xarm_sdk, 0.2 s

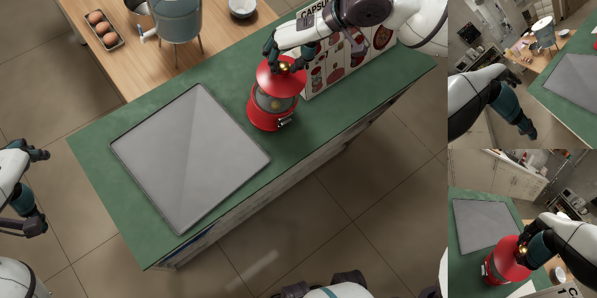R 722 121 254, -1 0 -100, 36 93 -1, 19, tips 22 38 153, 34 76 154, 8 78 154. L 492 696 326, 0 0 -100, -100 0 0, 119, tips 21 13 152, 30 -130 154, 6 -130 154. Camera 271 401 962, 34 -10 -93, -21 -98 3
right.set_servo_cartesian([721.8, 121.3, 254.3, -179.7, -0.4, 159.1])
right.set_gripper_position(137)
right.move_thumb(21.6, 37.6, 152.6)
right.move_index(34.1, 76.1, 154.3)
right.move_middle(8.3, 78.2, 153.9)
left.set_servo_cartesian([492.3, 696.2, 326.0, -180.0, -0.1, -90.0])
left.set_gripper_position(850)
left.move_thumb(21.4, 13.5, 151.9)
left.move_index(29.9, -129.6, 153.6)
left.move_middle(5.7, -130.1, 154.5)

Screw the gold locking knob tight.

right.set_servo_cartesian([722.3, 120.4, 253.3, -180.1, -0.1, 139.6])
right.set_gripper_position(29)
right.move_thumb(24.4, 63.4, 143.7)
right.move_index(31.2, 63.3, 150.4)
right.move_middle(7.9, 65.7, 149.3)
left.set_servo_cartesian([492.4, 696.3, 325.7, -180.0, 0.0, -90.0])
